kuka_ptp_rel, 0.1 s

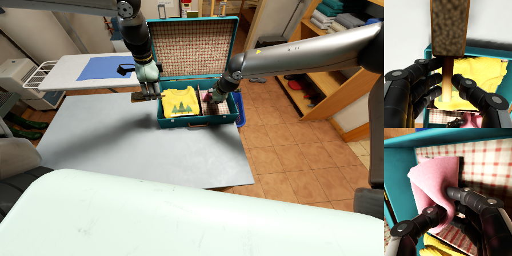R joints 109 17 -125 97 -45 -16 -25, 657 -40 67, 53 13 -84, -81 -21 -54, 7, tips 0 -10 144, 23 7 145, 0 14 148, -23 6 145. L joints 131 37 -124 110 -73 27 -8, 505 223 191, -1 1 -100, 96 26 0, 11, tips 0 14 144, 23 -16 147, 0 -15 146, -23 -14 146. Torso joints 703. Base. Head 8 58. Camera 124 10 574, 52 7 -85, 14 -99 0

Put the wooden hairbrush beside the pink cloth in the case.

R: PTP_REL {A1 -0.11, A2 0.11, A3 -0.07, A4 0.34, A5 0.04, A6 -0.34, A7 0.12}
R: GRIP(0.0)
L: GRIP(0.0)
